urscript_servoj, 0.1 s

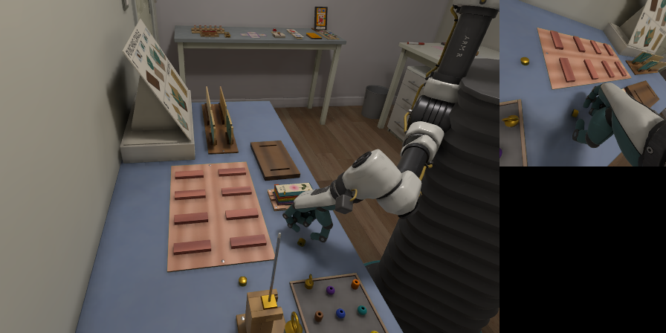R joints 2 0 84 -34 -81 96, 393 -329 781, 11 6 -99, 1 -100 -6, 14, tips 17 26 107, 17 67 108, 6 43 74, -10 41 65, -21 39 59. Torso joints 435. Base. Camera 892 -176 1310, -70 -44 -57, -56 82 5
servoj([0.0403, 0.0056, 1.4583, -0.5886, -1.4158, 1.6727])
rq_move(217)
set_thumb([0.017, 0.026, 0.107])
set_index([0.017, 0.067, 0.108])
set_middle([0.006, 0.043, 0.074])
set_ring([-0.010, 0.041, 0.065])
set_little([-0.021, 0.039, 0.059])
set_torso([0.435])
set_base([0.000, 0.000, 0.0000])

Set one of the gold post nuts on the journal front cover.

servoj([-0.0507, 0.0201, 1.5186, -0.5981, -1.2251, 1.6895])
rq_move(216)
set_ring([-0.010, 0.040, 0.065])
set_base([0.000, 0.000, -0.0003])
